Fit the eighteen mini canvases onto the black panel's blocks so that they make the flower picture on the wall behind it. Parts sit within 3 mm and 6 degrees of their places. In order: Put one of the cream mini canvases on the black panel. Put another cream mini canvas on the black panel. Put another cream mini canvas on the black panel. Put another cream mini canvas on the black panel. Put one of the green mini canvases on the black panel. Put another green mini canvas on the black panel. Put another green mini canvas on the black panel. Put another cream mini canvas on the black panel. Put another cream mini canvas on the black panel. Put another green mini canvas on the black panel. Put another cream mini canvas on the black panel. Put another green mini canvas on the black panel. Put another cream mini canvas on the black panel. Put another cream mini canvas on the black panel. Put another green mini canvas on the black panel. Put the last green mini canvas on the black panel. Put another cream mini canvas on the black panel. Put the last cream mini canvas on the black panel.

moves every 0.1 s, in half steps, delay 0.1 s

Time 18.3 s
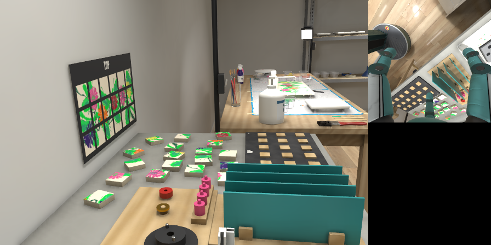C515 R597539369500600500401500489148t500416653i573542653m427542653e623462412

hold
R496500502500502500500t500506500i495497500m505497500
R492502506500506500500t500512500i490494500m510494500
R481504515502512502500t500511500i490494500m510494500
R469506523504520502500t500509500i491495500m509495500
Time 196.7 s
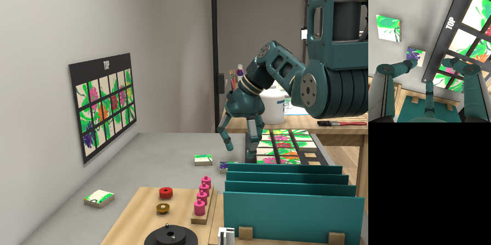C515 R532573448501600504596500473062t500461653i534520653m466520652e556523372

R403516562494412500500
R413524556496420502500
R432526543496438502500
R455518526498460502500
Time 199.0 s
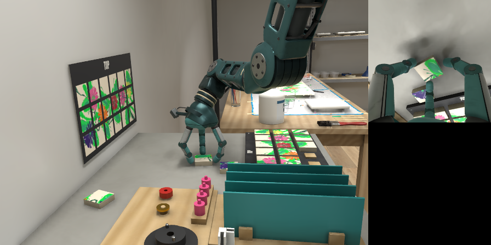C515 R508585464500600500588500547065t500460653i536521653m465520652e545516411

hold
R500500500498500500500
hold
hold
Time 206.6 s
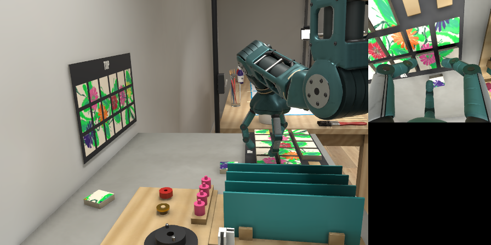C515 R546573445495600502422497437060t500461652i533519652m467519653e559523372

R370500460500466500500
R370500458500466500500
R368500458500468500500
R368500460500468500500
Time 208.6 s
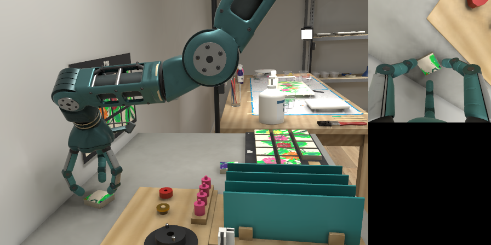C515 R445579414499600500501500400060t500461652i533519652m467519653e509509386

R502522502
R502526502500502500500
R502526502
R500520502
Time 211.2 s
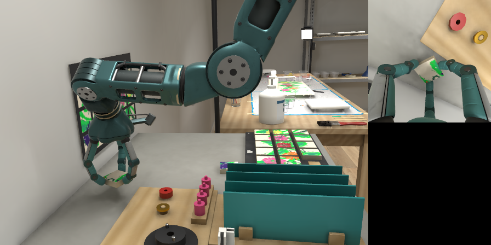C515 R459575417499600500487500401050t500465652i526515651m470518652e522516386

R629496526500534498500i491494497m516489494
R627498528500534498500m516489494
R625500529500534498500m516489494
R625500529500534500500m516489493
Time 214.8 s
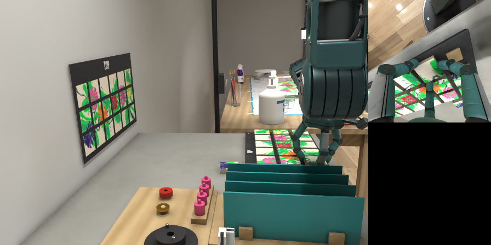C515 R580583442491600504406493468050t500465652i526515651m470517652e554523370

Ri492494497m514486494
R498500500498498500500t500507498i496497498m507493497
R500500500t500501500i499500500m501500500
Rt500499500i501500500m499500500
Rt500499500i501501500m499501500
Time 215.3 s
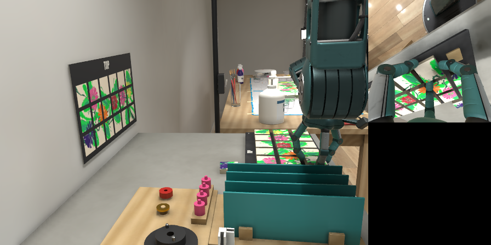C515 R580583442491600503406493467052t500464652i526515651m469518652e554523370

R498494500t500498500i502501500m498501500
R498486500
R492476502m497501500
R480466503
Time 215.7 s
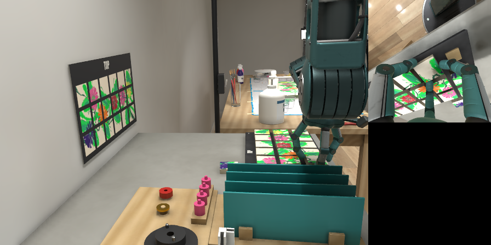C515 R580581442491600503406493467056t500461652i528516651m468518652e554523370

R458464504500498498500i503502500
R430470507500498496500t500501500i504502501
R401480510498496496500i504502501
R379490513498496496500i503502501
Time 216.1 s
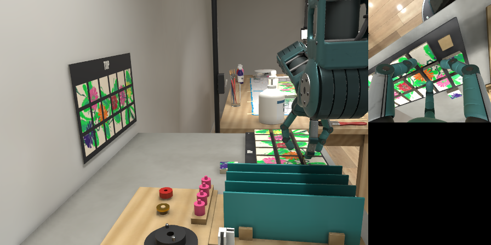C515 R571575443493600503406495466059t500461652i530518652m467519652e555523369

R369502514498496496500
R365510516498496496500
R373518516496496496500m500500501
R385526513496496498500
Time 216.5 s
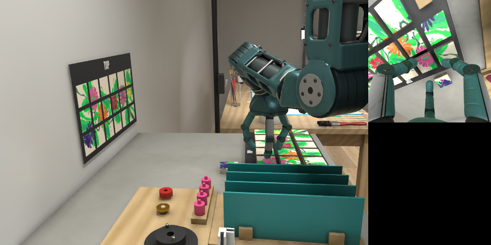C515 R545574446498600502407499463060t500462652i533519652m466519652e556523378

R411526510498496498500
R442520505
R470512503
R488506501
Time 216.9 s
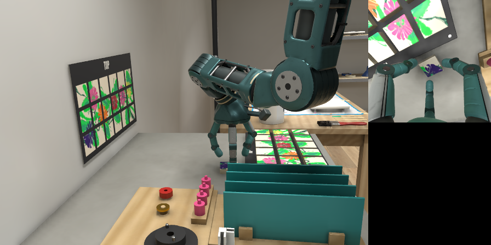C515 R526579448501600501408501461061t500462652i533519652m466519653e549522388

hold
hold
R500510500t500498500i502501500m498501500
R498522498498500500500
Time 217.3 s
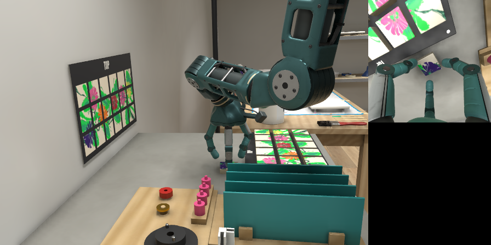C515 R524580448500600500408500461061t500462652i533519652m466519653e549522389

R498526498t500498500
R498524500
R500518500
R500510500
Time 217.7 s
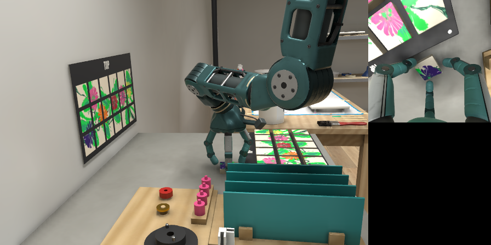C515 R524585448500600499408500461064t500460652i535520652m465520653e548522389

R500504500
hold
hold
R500500500t500503500i498499500m503498500
Rt500505500i496498500m505497500
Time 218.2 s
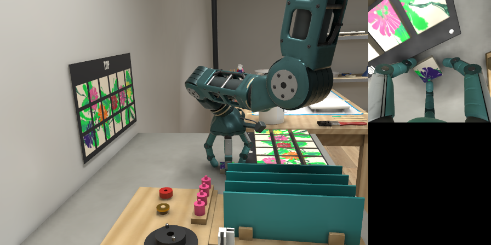C515 R524586448500600500408500461065t500459652i535520652m465520653e548522389

Rt500505500
Rt500505500i496498500m505497500
Rt500501500i499500500m502499499
Rt500505498i494496498m508495497
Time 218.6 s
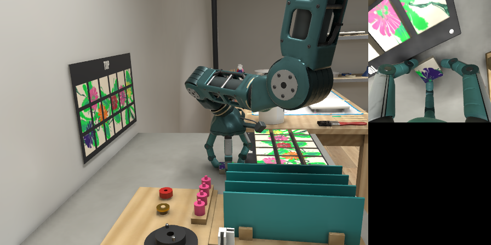C515 R524586448500600500408500461056t500464653i531518652m468518653e548522389

Rt500511497i488493496m515492495
Rt500514495i484491494m518490493
R500498500t500514496i489493496m517490494
R500490500
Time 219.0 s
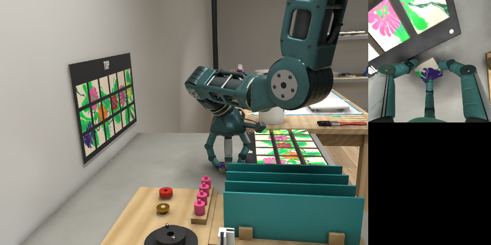C515 R524586448500600500408500461050t500464652i525515651m470518652e548522389

R502478500m517490494
R512464495
R529454487
R557456476500502500500
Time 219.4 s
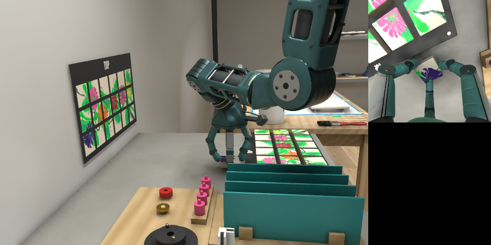C515 R526581447500600500408500461050t500465652i525515651m470518652e549522388

R583466468500504500500
R608478459500504500500
R620490453500504500500
R624498453500506498500i491494497m516489494
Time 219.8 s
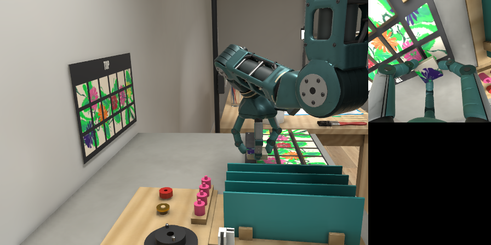C515 R545574440499600500407499463050t500465652i525515651m470518652e557523377

R620502457500506498500m516489494
R610508463500504498500m516489494
R596514466i491494496m516489494
R569514473500502498500i491494496m516488494
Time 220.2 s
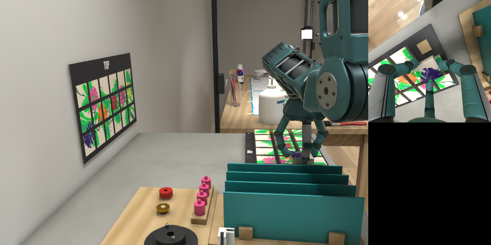C515 R569575430499600499406499466050t500465652i525515651m470518652e558521360

R541510478i491494496m516488494
R519506487m516488494
R506504496m516488494
Rm516488494
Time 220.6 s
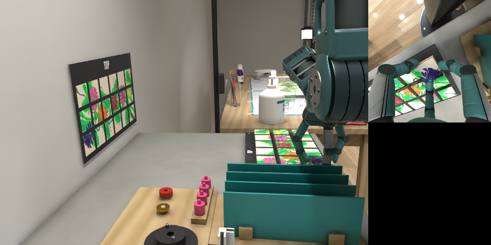C515 R577577426499600499406499467050t500465652i525515651m470518652e553520355

R500502502m516488494
Rm515488494
Ri491494497m515488494
R500502500m515487494
R500510500502502504500m515487494
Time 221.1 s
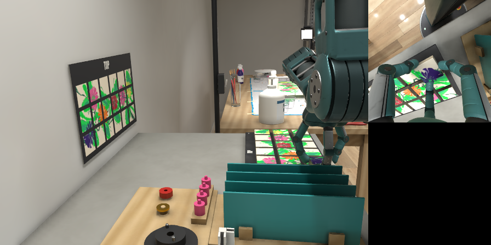C515 R577577426500600499406500467050t500465652i525515651m470518652e553520355

R502516500504504508500i491494496m515487494
R502518498504504510500i491494496m515487494
R500518498502502508500i491494496m515487494
R500516500i491494497m515487494
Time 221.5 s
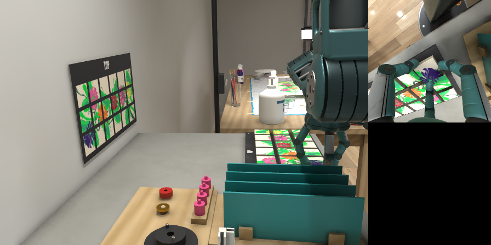C515 R577580426495600501405496469050t500465652i525515651m470518652e551520355

R502512500500500502500i491494497m515487494
R502506500i491494497m515487494
R500504500i491494496m515486494
Ri491494496m515486494
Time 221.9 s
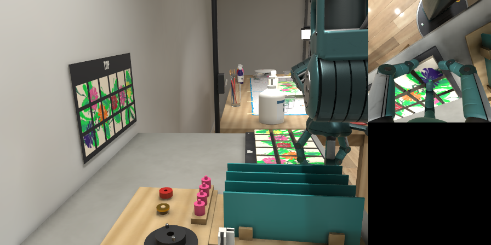C515 R577583426492600501405493469050t500465652i525515651m470518652e550520356

Ri491494496m515486494
Ri491494497m514486494
Rt500514496i492494497m514486494
Rt500511497i494495498m511490496
Rt500504499i498498499m504496499
R502500500t500499500i501500500m499500500
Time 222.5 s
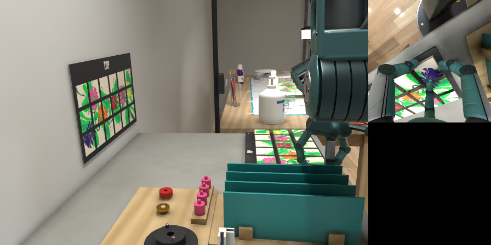C515 R577583426493600501405493469050t500464652i525515651m470518652e550520356

Rt500499500m499501500
R500498500t500498500i501501500m499501500
R500492500t500498500i502501500m498501500
R498482500
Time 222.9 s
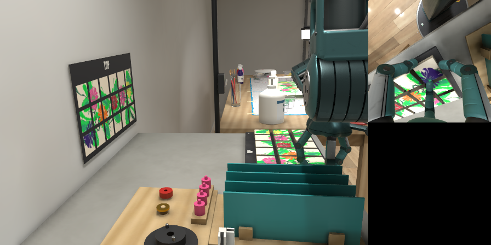C515 R578582426493600502405493469054t500462652i527516651m468518652e550520356

R494468504
R486452509500500498500i503502500
R467434517500500496500t500501500i504502501
R449420518498500494500i504502501
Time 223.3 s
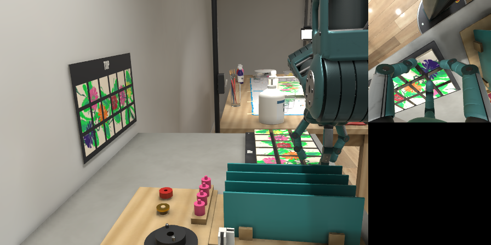C515 R575574427494600502405495469058t500461652i529517651m467519652e551520356

R437416511498500492500i503502501
R436422505498500494500
R450440500498500496500
R470462499498500498500
